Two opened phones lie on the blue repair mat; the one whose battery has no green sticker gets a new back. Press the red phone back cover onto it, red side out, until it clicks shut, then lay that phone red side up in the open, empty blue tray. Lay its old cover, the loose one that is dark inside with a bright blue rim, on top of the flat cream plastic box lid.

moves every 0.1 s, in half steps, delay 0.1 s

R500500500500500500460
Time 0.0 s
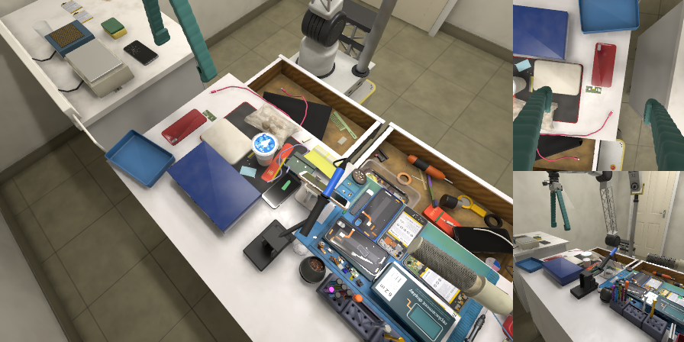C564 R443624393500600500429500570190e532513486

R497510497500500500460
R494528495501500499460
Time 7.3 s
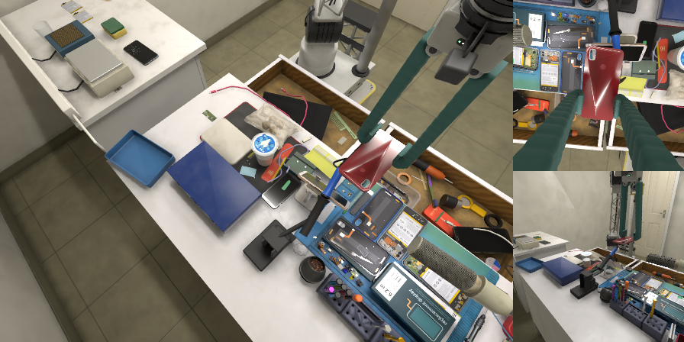C564 R568623319508599510429499571063e561526439

R578550461
R558576470
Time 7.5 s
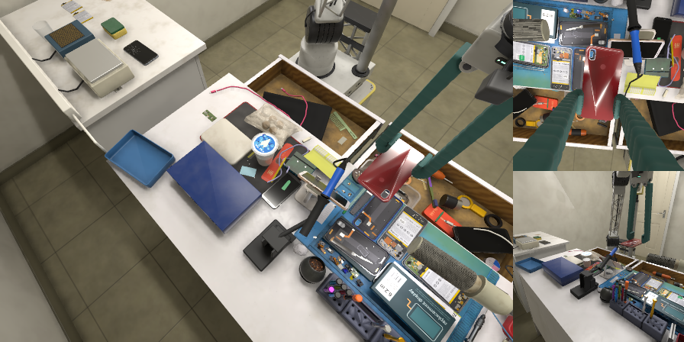C564 R578627315508599510429499571063e565528434

R533596482
R517604491
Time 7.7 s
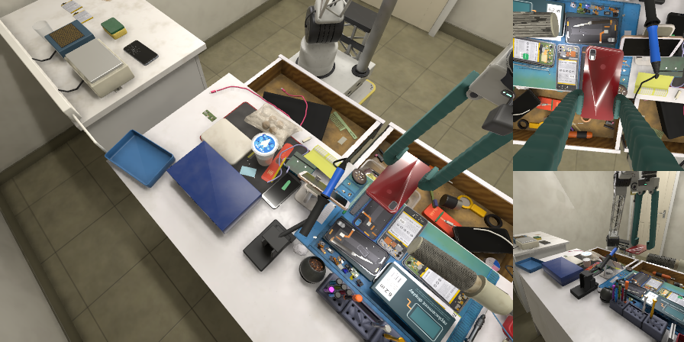C564 R583636312509599510429499571063e567530430

R507600493
R504586496
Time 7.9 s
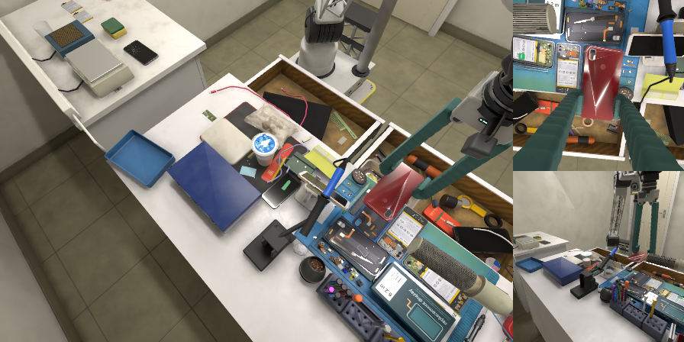C564 R584647311510599510429499571063e568531428

R503560497
R501538499
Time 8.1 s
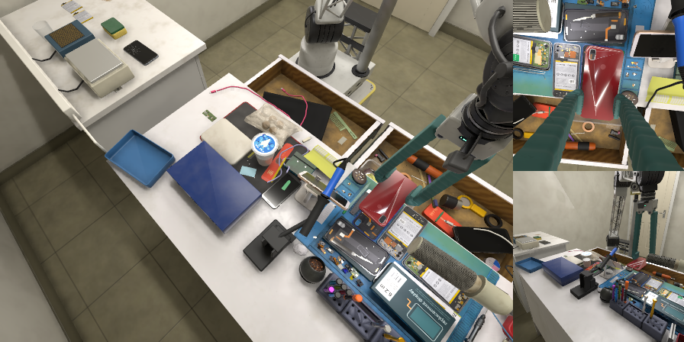C564 R585656310510599510430500571063e568532427

R500518500
hold
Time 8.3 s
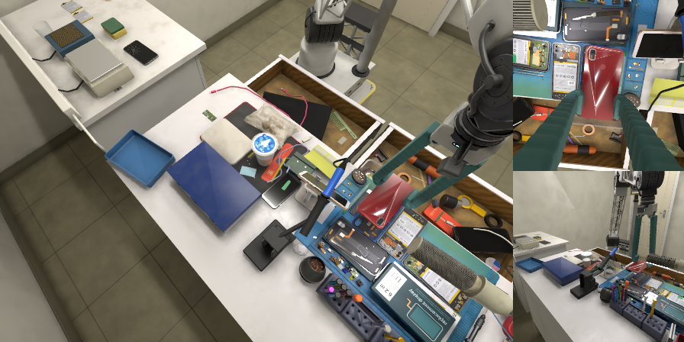C564 R585659310510599510430500571063e568532426

hold
hold
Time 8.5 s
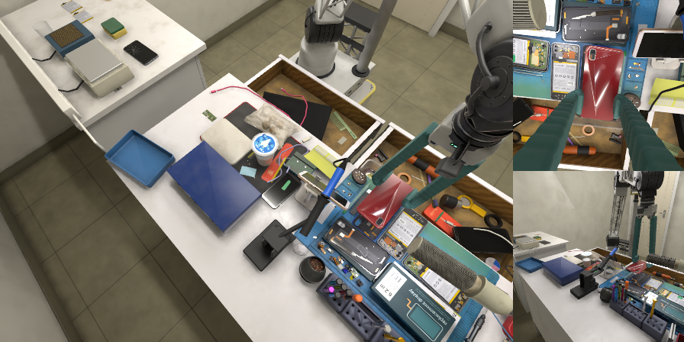C564 R585660310510599509430500571063e568532427

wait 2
R514508485
R529520469
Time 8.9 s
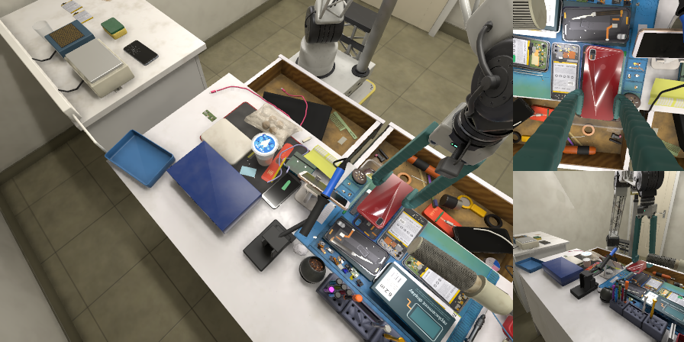C564 R585660310510599509430500571063e568532427

R547536453
R558542444500498500500
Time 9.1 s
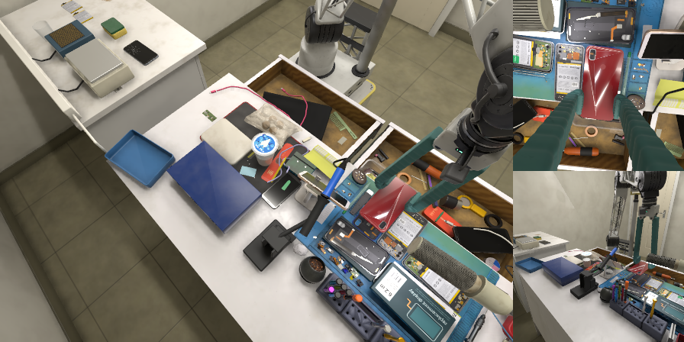C564 R588661307509599509430500571063e569534423

R562544440
R555542444
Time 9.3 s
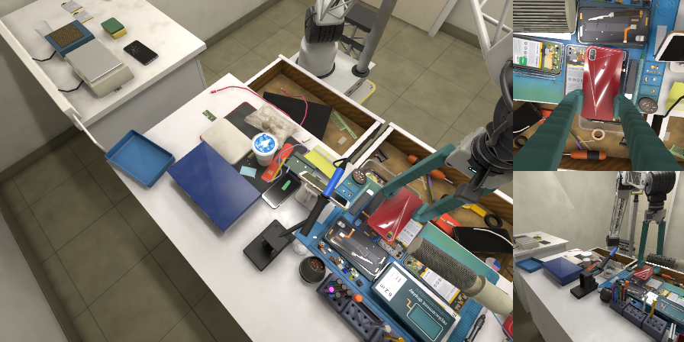C564 R592665303509599510429499571063e573539416

R536540465
R514538485497500497500
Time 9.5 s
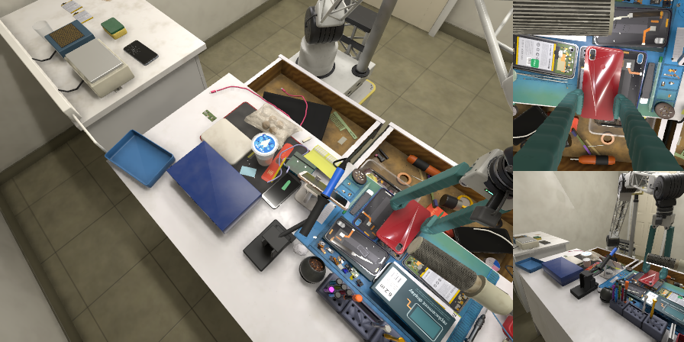C564 R600671295508599511429498570063e576545410

R501526499
R500518500
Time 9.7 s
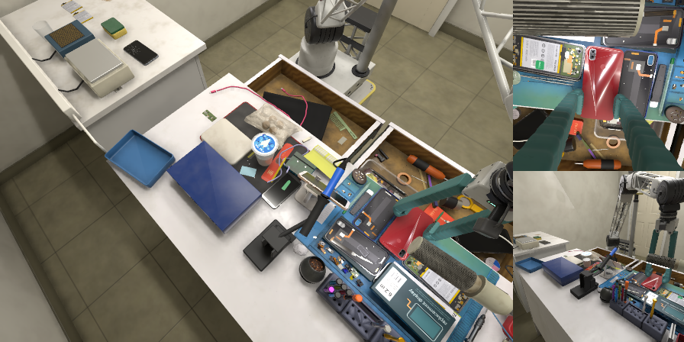C564 R602675293509599510429499570063e577546407

R499512501
R499512501
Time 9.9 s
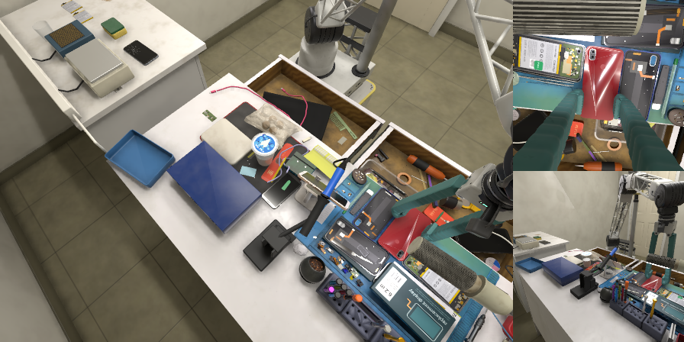C564 R602677293510599510429500570063e576546408

hold
R500502500
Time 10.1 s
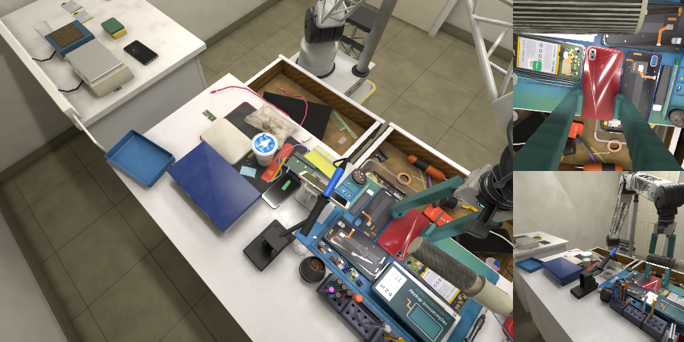C564 R602678293510599510429500570063e576546408

hold
hold
R500504500
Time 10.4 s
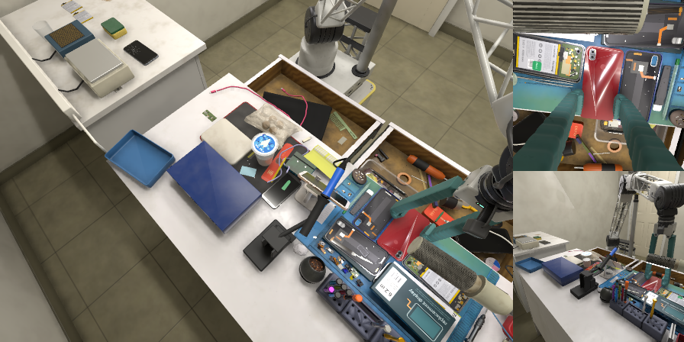C564 R602678293509599510429500570063e577546408

R500508500
R500512500
R500516500
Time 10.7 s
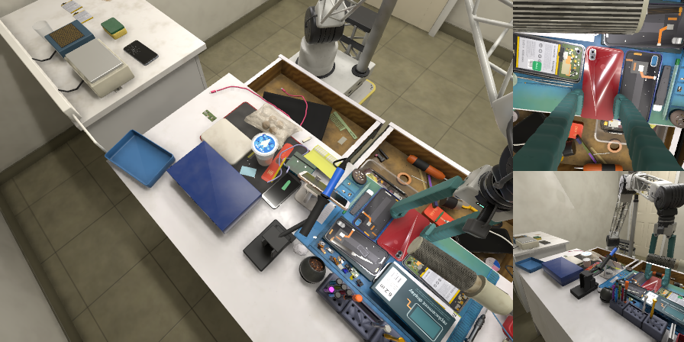C564 R602678293509599509429500570063e577546408

R500520500
R500522500
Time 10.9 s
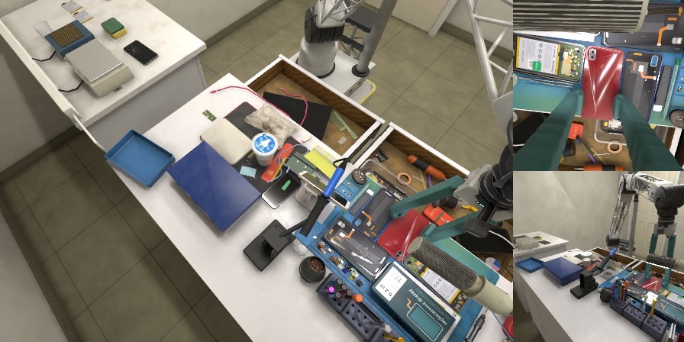C564 R602679293509599509429500570063e577546408

hold
hold
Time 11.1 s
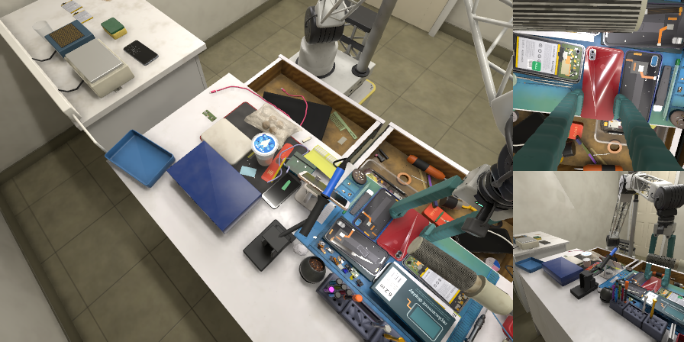C564 R602679293509599509429500570064e577546408

R500508500
R500496500
R500484500
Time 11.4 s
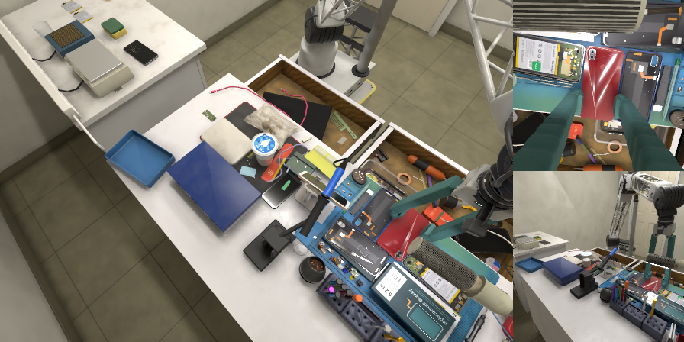C564 R601679293509599509429500570064e577546408

R500468503
R500454506
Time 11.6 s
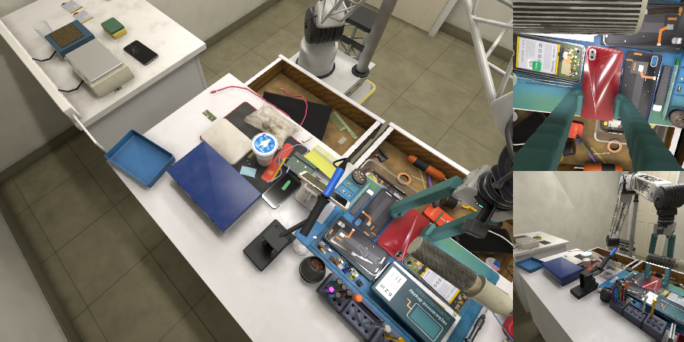C564 R602678293510599510429500570064e576546408

R499448507
R500454506
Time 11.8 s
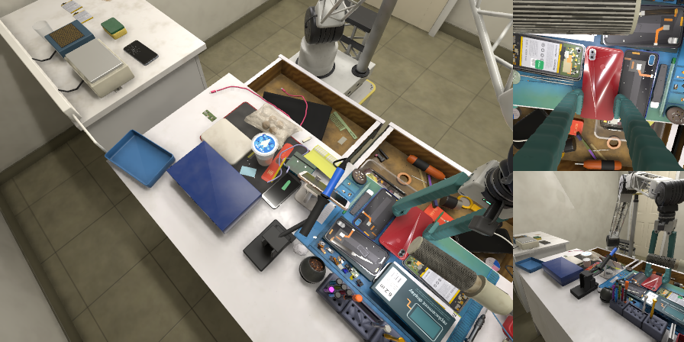C564 R602673293510599510429500570064e576545409

R500466503
R500482503
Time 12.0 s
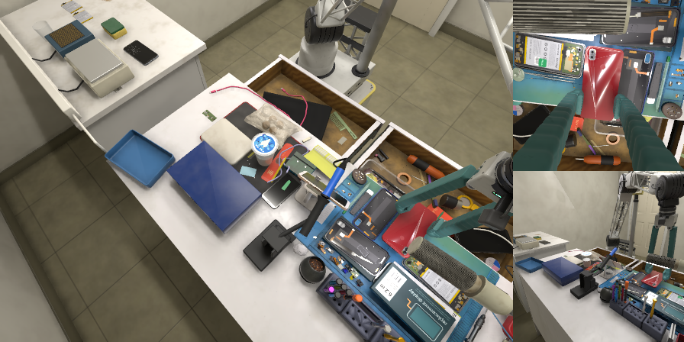C564 R602668294509599509429500570064e576544410

hold
hold
